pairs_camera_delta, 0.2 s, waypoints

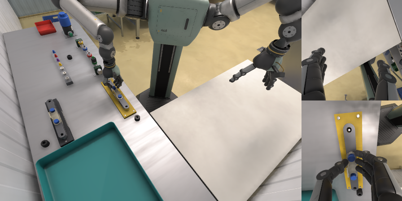R -222 -93 910, -7 60 80, 83 -41 38, 16, tips 0 -18 145, 23 16 146, 0 16 147, -23 16 147. L 432 -83 662, -6 60 80, -99 -11 1, 126, tips 0 76 145, 23 -74 147, 0 -74 147, -23 -74 147. Base. Camera 765, 6 -60 -80

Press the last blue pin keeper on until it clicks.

R: position x=+0 y=+1 z=+1 rotation rx=+0.1 ry=+0.0 rz=+0.0 grip=-11 thumb thumb_x=+0 thumb_y=+6 thumb_z=+0 index index_x=+0 index_y=-5 index_z=+0 middle middle_x=+0 middle_y=-6 middle_z=+0 ring ring_x=+0 ring_y=-5 ring_z=+0 | L: position x=+0 y=+0 z=+0 | base forward=+0 left=+0 turn_left=+0.0
